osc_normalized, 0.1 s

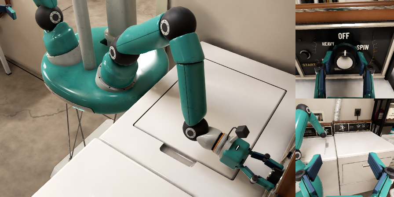R 341 -62 1213, 20 98 -8, 98 -19 4, 96. L 215 803 999, 0 99 -15, 100 -1 -7, 51. Camera 773 812 1715, -59 -42 -69, -58 81 0

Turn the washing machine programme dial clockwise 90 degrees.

[0.000, 0.000, 0.000, 0.000, 0.000, 0.000, -1.00, -0.002, -0.002, 0.000, -0.006, 0.228, -0.034, 0.15]
